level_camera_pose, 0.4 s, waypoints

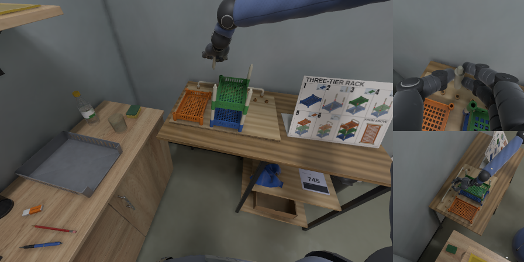R 98 352 896, 1 59 81, 100 -1 -1, 11, tips 0 -17 176, 15 16 178, -15 16 178. Base. Camera 629, 0 72 69, 100 0 0
R524588474501559581600499499011t500500500i500500500m500500500 B500500500

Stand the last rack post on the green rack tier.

R535589467495560580600500506000t500507497i500495498m500493498
